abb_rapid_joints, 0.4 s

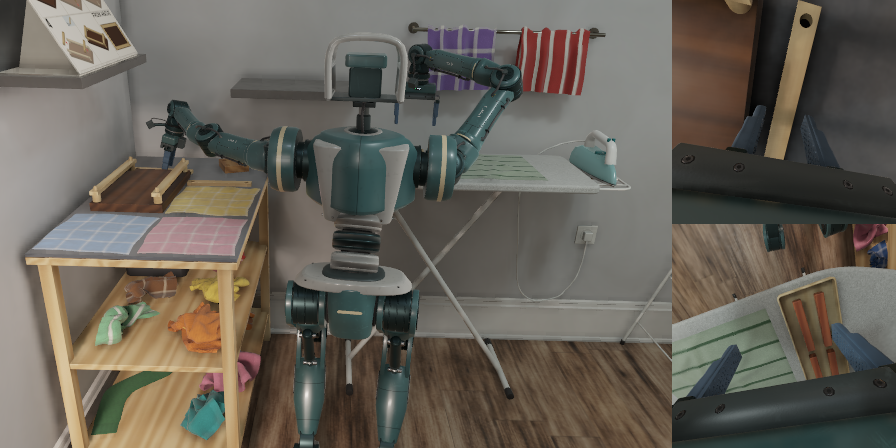R joints 143 35 -111 97 -47 97 -123, 389 -150 251, 0 0 -100, 0 100 0, 110. L joints 84 57 -53 24 -134 92 55, 459 723 31, -2 26 -96, 100 5 -1, 44. Torso joints 244. Base. Camera -1487 -74 660, 92 8 -39, 10 -99 3
T_ROB_R: MoveAbsJ [143.4,34.5,-111.3,96.9,-46.6,97.2,-123.2], vmax, fine, tool0;
T_ROB_R: g_MoveTo 110.0;
T_ROB_L: MoveAbsJ [84.2,56.7,-53.4,24.3,-133.7,91.6,55.4], vmax, fine, tool0;
T_ROB_L: g_MoveTo 44.0;
Set_torso [243.7];
Set_base [0.0,0.0,0.0];

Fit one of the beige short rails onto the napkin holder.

T_ROB_L: MoveAbsJ [83.7,56.8,-53.3,24.4,-133.4,91.2,55.5], vmax, fine, tool0;
Set_base [0.0,0.1,0.0];
